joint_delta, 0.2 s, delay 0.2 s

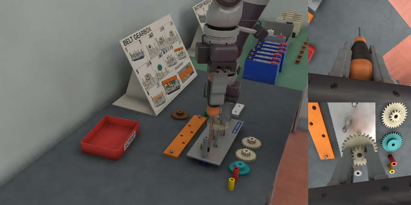R joints -44 47 16 90 -1 26 -50, 372 111 979, 1 1 -100, -100 -8 -1, 26. L joints 32 -6 34 105 0 48 -1, 322 356 1181, 0 -1 -100, -53 85 0, 30. Torso joints 857. Base. Camera 127 1055 1541, 38 -79 -47, -90 -45 2

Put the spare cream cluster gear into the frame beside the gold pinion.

R501518503488500494494474 L500500500500500500500491 B500500500
